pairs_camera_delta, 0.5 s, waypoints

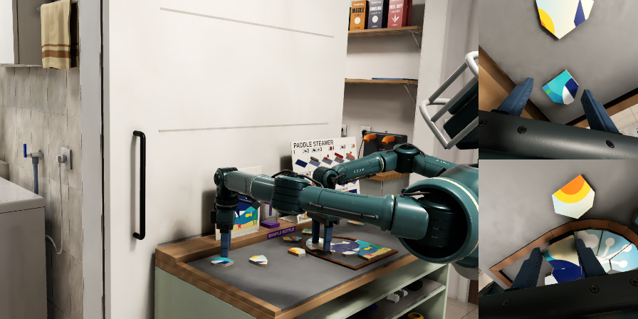R 254 260 1483, -4 99 15, -41 -15 90, 51. L -39 259 1392, -2 99 15, -7 15 -99, 74. Base. Camera 520, 4 -99 -15

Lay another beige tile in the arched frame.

R: position x=+0 y=+2 z=+0 rotation rx=+0.0 ry=+0.2 rz=+0.1 grip=-5 | L: position x=-12 y=+6 z=-4 rotation rx=-0.1 ry=-1.0 rz=+0.5 | base forward=+0 left=+0 turn_left=+0.0
